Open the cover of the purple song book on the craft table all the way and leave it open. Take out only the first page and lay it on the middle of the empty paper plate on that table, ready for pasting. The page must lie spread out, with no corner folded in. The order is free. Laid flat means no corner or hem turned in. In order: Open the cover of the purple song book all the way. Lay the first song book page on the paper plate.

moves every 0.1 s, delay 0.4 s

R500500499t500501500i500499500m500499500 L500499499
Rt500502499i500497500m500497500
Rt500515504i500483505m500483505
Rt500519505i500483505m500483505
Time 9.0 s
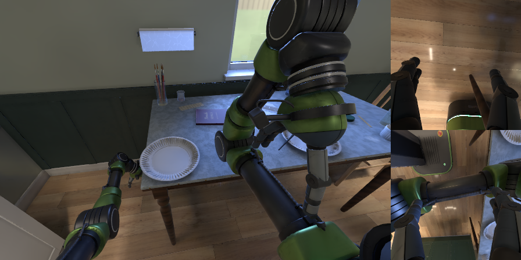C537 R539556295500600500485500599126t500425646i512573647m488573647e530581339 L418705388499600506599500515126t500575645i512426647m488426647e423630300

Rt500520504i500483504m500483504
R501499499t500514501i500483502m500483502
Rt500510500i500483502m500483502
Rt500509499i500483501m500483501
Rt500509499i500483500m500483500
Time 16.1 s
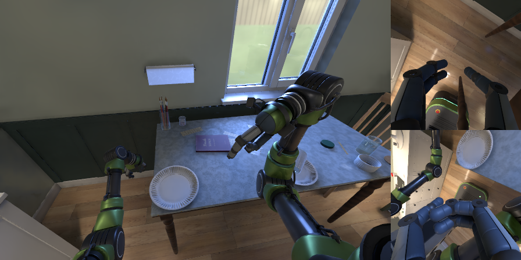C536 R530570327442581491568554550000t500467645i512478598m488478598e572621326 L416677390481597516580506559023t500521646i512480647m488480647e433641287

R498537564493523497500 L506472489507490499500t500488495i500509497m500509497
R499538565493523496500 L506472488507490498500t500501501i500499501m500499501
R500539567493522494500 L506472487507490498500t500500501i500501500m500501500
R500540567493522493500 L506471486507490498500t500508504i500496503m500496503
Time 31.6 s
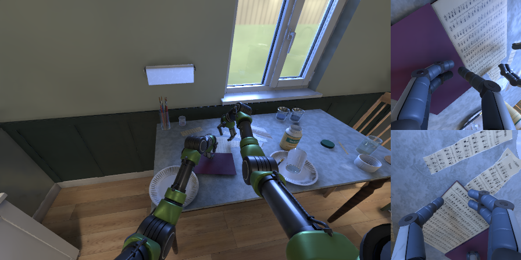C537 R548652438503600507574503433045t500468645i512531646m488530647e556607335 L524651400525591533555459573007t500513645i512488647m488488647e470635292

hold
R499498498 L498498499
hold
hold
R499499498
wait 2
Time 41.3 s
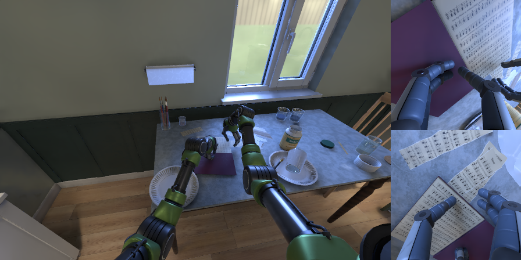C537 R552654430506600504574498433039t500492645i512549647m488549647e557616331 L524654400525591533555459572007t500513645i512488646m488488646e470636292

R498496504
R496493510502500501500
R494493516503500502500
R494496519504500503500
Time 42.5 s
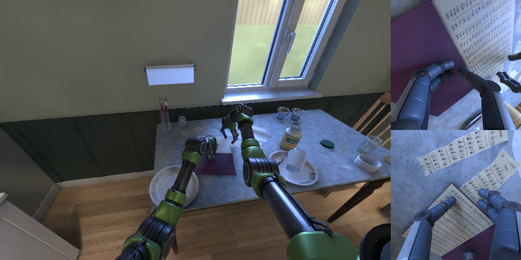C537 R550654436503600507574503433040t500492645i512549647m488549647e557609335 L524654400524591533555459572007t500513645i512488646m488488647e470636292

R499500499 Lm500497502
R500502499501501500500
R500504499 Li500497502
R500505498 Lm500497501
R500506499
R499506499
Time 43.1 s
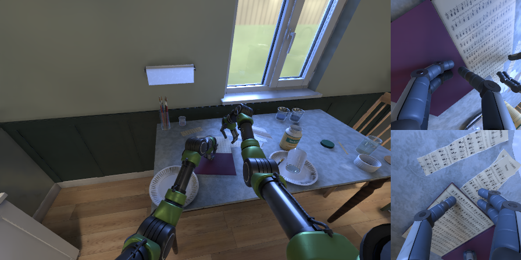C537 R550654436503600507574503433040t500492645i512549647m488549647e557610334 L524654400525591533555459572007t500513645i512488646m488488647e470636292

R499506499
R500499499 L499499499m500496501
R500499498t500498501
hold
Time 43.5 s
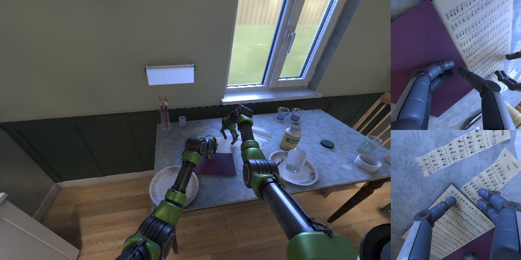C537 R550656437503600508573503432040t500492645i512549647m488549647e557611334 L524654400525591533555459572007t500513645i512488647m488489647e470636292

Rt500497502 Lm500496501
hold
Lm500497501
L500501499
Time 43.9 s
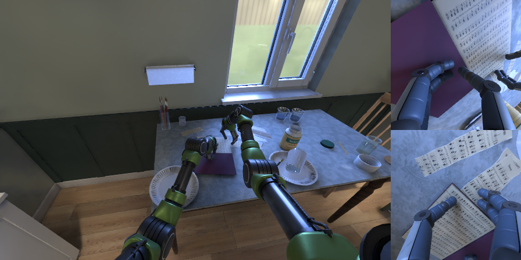C537 R550656437503600508573504432039t500493645i512549647m488549647e557610334 L524654400525591533555459572007t500513645i512488647m488488647e470636292

R500500497t500499500 L500502500i500497500m500498501
R500500495t500499499 L500503499
R501500493499500499500t500500499
R501499491t500501498 L499503499m500498501
R501498490498500499500t500503499 Li500498501
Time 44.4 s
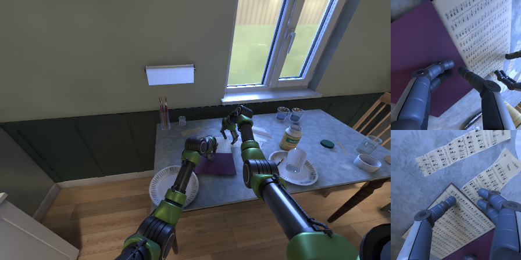C537 R550655436503600508573504432040t500492646i512549647m488549647e557611334 L524653400525591533555459572008t500513645i512487647m488487647e470636292

R501498488498500499500t500503499
R501498487t500501501
R501497488498499499500t500499501
R500497488498499499500
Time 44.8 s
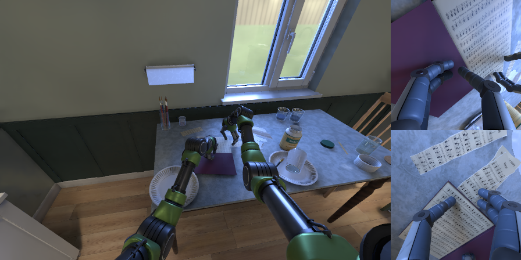C537 R550656434504600507573502432040t500492644i512549647m488549647e557613332 L524654400525591533555459572007t500513645i512488646m488488647e470636292

R500497489
R500498490498500499500
R500498493
hold
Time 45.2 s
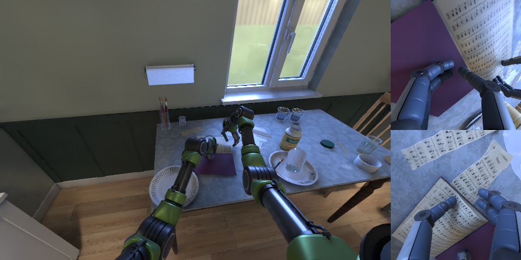C537 R551655430505600505574500433039t500493645i512549647m488549647e557616331 L524654400525591533555459572007t500513645i512488646m488488647e470636292

hold
hold
Rm500497500
Rm500489500 Li500498502
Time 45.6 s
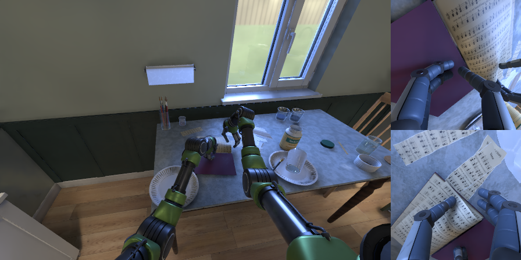C537 R551655428506600503574498433039t500493645i512549647m488549647e557618330 L524654400525591533555459572007t500513645i512488646m488488647e470636292

Rm500492501
Rm500489499
Rm500489499
Rm500489499
Rm500489498 Lm500497501
Rm500489498 Li500496501
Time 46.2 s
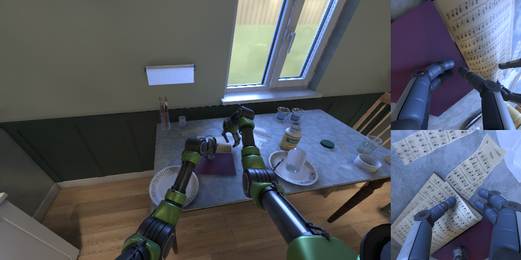C537 R551655428506600503574498433036t500493645i512549647m488541647e557618330 L524654400525591533555459572007t500513645i512488647m488488647e470636292

Rm500489497
Rm500490497
Rm500490497
Rm500490496
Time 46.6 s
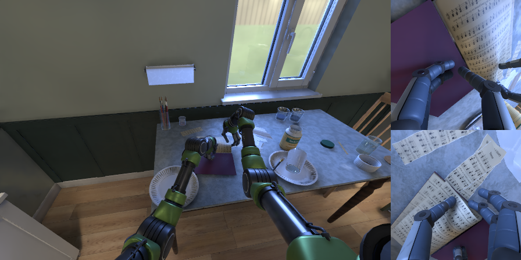C537 R551655428506600503574498433029t500493645i512549647m488529646e557618330 L524654400524591533555459572007t500513645i512489647m488488647e470636292

Rm500490496
Rm500490496
Rm500491495
Rm500491495 Li500496501
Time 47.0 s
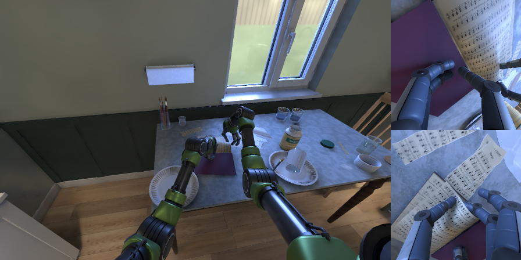C537 R551655428506600503574498433023t500493645i512549647m488517643e557618330 L524654400525591533555459572007t500513645i512489646m488488646e470636292

Rm500491495
Rm500492496
Rm500492496 Li500495502
Rm500492496
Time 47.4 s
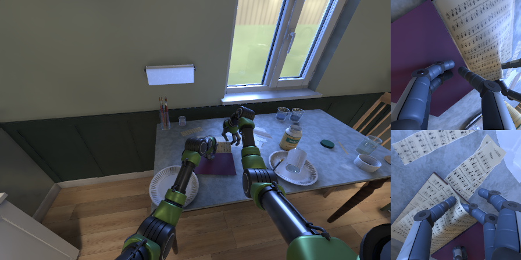C537 R551655428505600503574498433019t500492645i512549647m488508639e557618330 L524654400525591533555459572007t500513645i512489646m488488646e469636292

Rm500492496 Lm500496502
R499498499504500499500m500492496
R499496499510500499500m500492496
R499494499516500499500m500492496 L500503499i500495502
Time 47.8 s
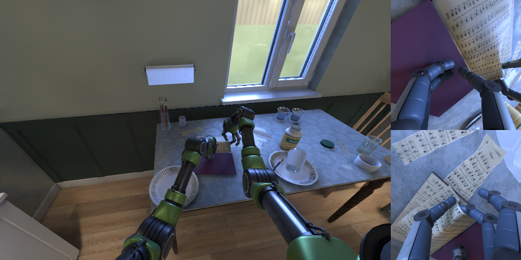C537 R551655428505600503574498433017t500492645i512549647m488504637e557618330 L524654400525591533555459572007t500513645i512489646m488488646e469636292

R499492499520500499500m500492496 L500505499
R499492499521500499500 L499506499
R499493499521500499500m500492496 L499508499i500495502m500496501
R500493499521500499500m500492495 L499509499
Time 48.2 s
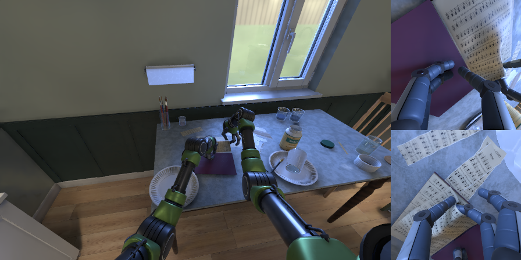C537 R551654428506599510574502433016t500491645i512549647m488499635e557621328 L524654400525591533555459572007t500513645i512488646m488488647e469636292

R500494499521501499500 L500510500
R499494499521501499500m500492495 L500511500i500493503
R499495500521500499500 L500513500m500494502
R499497501521500499500 L500514500i500492504
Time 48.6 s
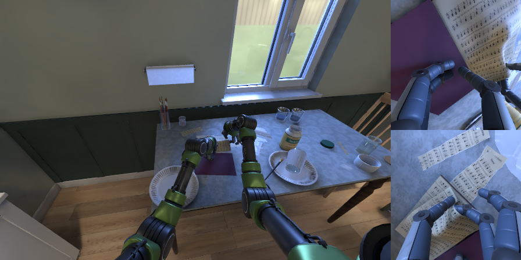C537 R551652429507594534574518435016t500490646i512549647m488497635e557632319 L524654400525591534555458572006t500513645i512489646m488489646e469636292

R499499501521500499500 L500515501i500491504m500493503
R499501501521500499500 L500516501i500490505m500492504
R499502501521500499500 Li500489505m500491504
R500503501521500499500 Li500488506
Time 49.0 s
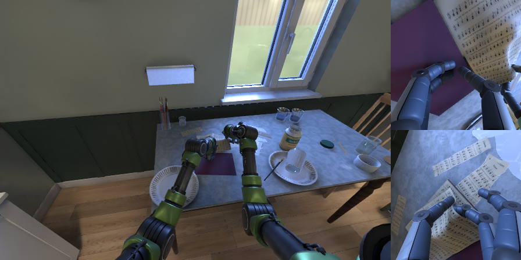C536 R553647431508583556574532441016t500489646i512549647m488496634e558639312 L526653402524591534555458572005t500513645i512490645m488490645e472634294

R500503501521500499500 Li500487506m500490505
R500501502518501499500 Li500486506m500489505
R500497505
R500492510 Li500485507m500488505
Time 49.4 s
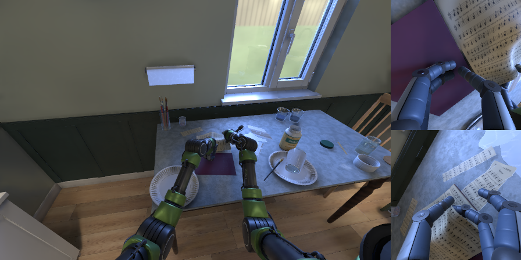C537 R551652429509564576574547452016t500489646i512549647m488495634e555653297 L524658399525591534556458572004t500513645i512491644m488491645e469639292

R500489513 Li500484507m500487505
R500486517 L501516501i500483507
R500482520 Li500483507m500486505
R499484518 Li500482507
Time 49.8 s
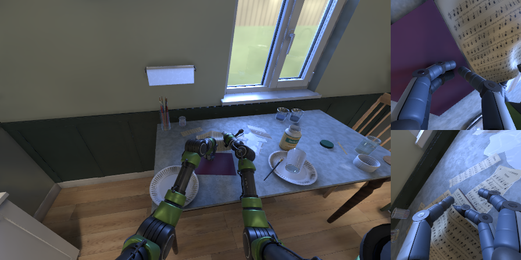C537 R551651430510552585574553459016t500489646i512549647m488495634e555656292 L524658399525591534556458572004t500513645i512491645m488491645e469639292

R499489512 Li500482507m500486506
Li500481507m500486506
Lm500485505
Li500481506m500485505
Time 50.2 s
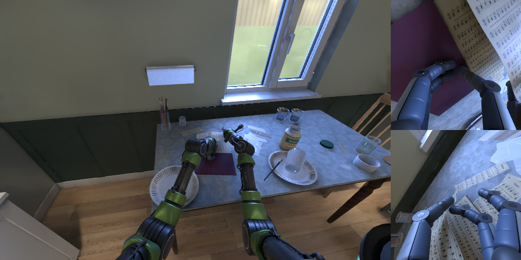C537 R551646435510551585574553459016t500488646i512549647m488494633e555653297 L525658399525591534556458572005t500513645i512491645m488490646e469639292

Li500480506
Lm500485505
hold
R501502501 Li500479506m500484505
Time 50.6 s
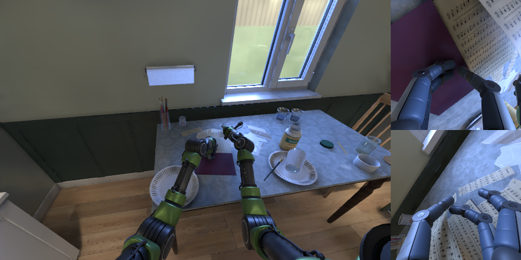C537 R551644437510551585574553459016t500488646i512549647m488494633e555651301 L525658399525591534556458571006t500513645i512490646m488489646e469639292

R501503502
hold
R500502502 Li500478506m500484505
hold
R500501501 Lm500483505
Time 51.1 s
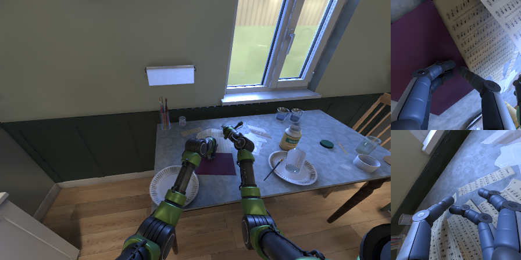C537 R551644437510551585574553459016t500488646i512549647m488494633e555651301 L525658400525591534556458571006t500513645i512490646m488489646e469639292

Li500478506
Li500477506
R498490498500498500500 L500511500
R494469494500495500500 L500497500
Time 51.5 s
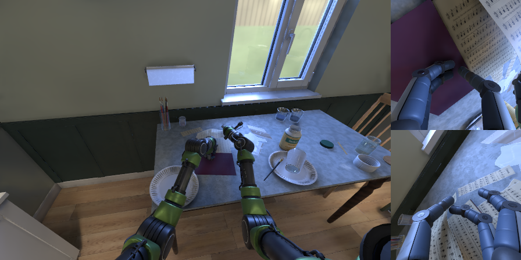C537 R551645438510551585574553459016t500488646i512549647m488494633e555651301 L525658400525591534556458571006t500513645i512489646m488489647e469639292

R490450489499492500500 L489488496499499501500i500477506
R487438486499491499500 L470485489501497502500
R482437481499490499500 L450485481503494503500i500484503m500491501
R477439476499490499500 L438486476503493503500i500493501m500500499
R471448470499490500500 L434486475503492504500i500503499m500509497
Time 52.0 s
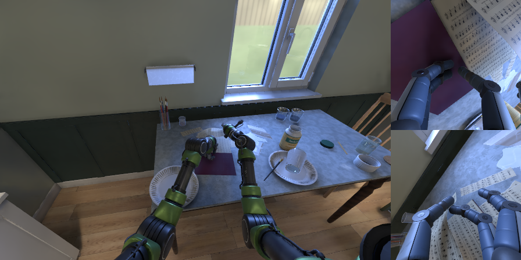C536 R551634440507551585576553462016t500488646i512549647m488494633e558645304 L527651403524591534555458572010t500513645i512485648m488485648e472633295

R466458465499490500500 L434486474503491504500i500516496m500513496
R461469460499490500500 L435486474503491504500i500517495m500511497
R457479456499490499500 L434486473503491504500i500513496m500507498
R454488453499490499500 L434486472502490504500i500507498
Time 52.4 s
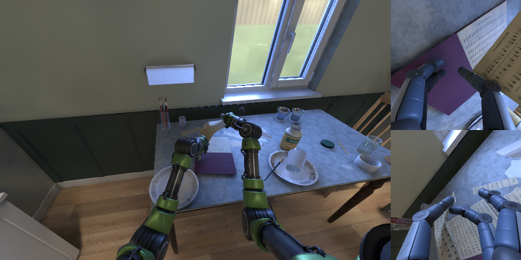C537 R542614430496553585581552471016t500488646i512549647m488494633e555643307 L506648394518591538552458575022t500513645i512469652m488476650e462643286

R453494452499490500500 L434486472502490504500
R453497452499490500500 L435486472502489504500
R453498453499490500500 L436485471502489504500
R453498453499490500500 L436485471502489504500
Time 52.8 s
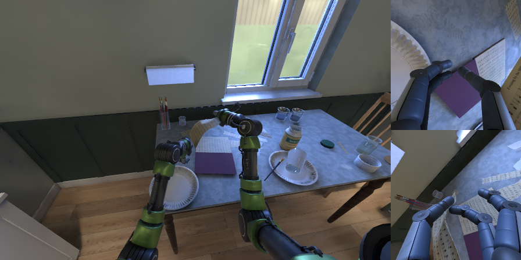C537 R528605416487554583584551480016t500488646i512549647m488494633e552645305 L484644385510590543545458578008t500513645i512486647m488487647e455650278

R454499453499490499500 L436485471502489503500
R454499452499490500500 L438486471502489503500
R454499452499490500500 L440486471502488504500
R453499453499490500500 L444487472502488504500
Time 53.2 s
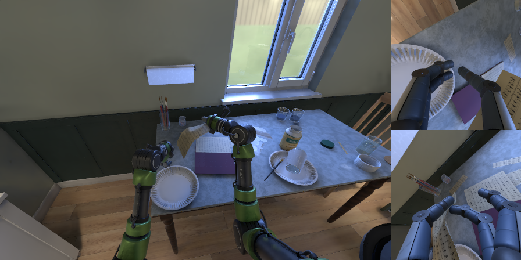C536 R516602404479554581585551488016t500488646i512549647m488494633e550646301 L467637378502589545538458582007t500513645i512488647m488488647e453651274

R453499453499490499500 L448487475502488504500
R453501453499490500500 L454489478502489504500
R454502452499490500500 L461490481502490503500
R455505453499490500500 L472493485501492503500
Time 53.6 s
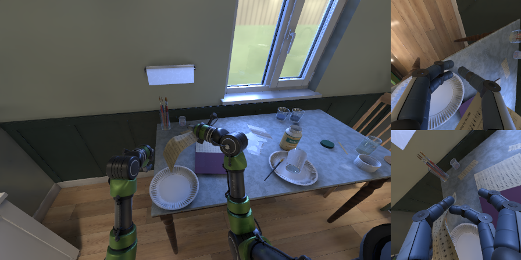C536 R499602385469555577586550499016t500488646i512549647m488494633e544650294 L444632368491588547527456586007t500513645i512488647m488488647e446654267

R455509453499490500500 L484496491
R461521460499492500500
R473537471
R491546487
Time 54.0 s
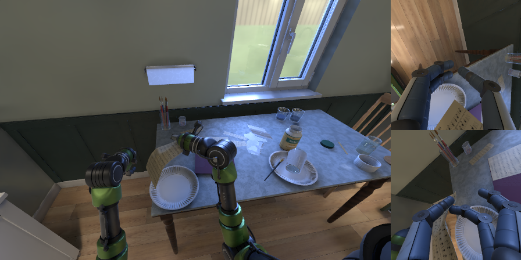C536 R485602372462556573586550507016t500488646i512549647m488494633e541651289 L431629362484586548519455587007t500513645i512488647m488488647e444655265

R512546501500499500500
R529541512
R539538517
R541537519
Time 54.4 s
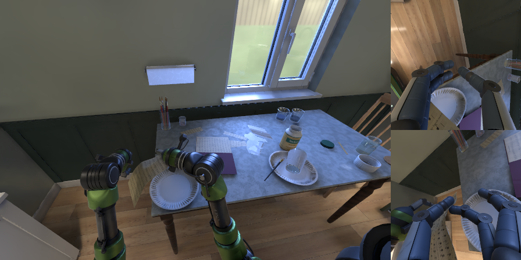C536 R472611359456557570586550513016t500488646i512549647m488494633e539655279 L428628360481586547517456588007t500513645i512488647m488488647e443655264

R540536518 L500499499
R536536516
R531534514
R525531511
